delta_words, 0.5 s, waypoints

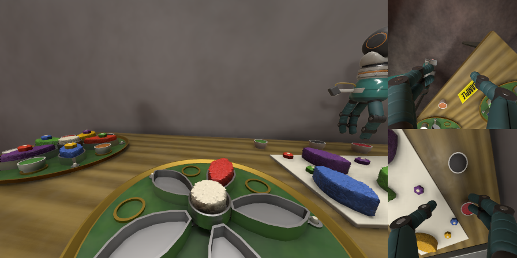R 480 96 370, -2 100 0, 44 1 90, 60, tips 0 -39 145, 12 38 147, -12 38 147. L -481 15 -10, 0 100 0, -43 0 90, 70, tips 0 44 145, 12 -43 146, -12 -43 147. Base. Camera 168, 0 23 97, 100 0 0

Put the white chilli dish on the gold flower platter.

R right 53 down 17 away 18 cw 12 open 1t500500500i500501500m500500500 L right 0 open 1t500500500m500499500 B500500500
